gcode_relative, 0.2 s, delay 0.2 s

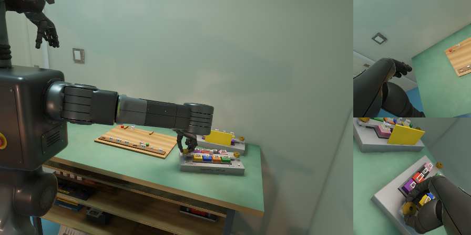R 448 -491 78, 1 0 -100, 43 -90 1, 21, tips 12 29 124, 24 63 125, 7 66 126, -10 43 56, -22 42 51. L 386 123 500, 0 0 -100, -100 0 0, 96, tips 15 12 123, 21 -106 124, 4 -106 125, -13 -107 122, -28 -104 102. Base. Camera -558 -544 598, 93 10 -34, 14 -99 9

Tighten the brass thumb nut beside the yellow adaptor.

T1 G91 G1 X0.0 Y0.0 Z0.0 A0.1 B-0.2 C-0.4 S5.5
T2 G91 G1 X0.2 Y0.4 Z-0.1
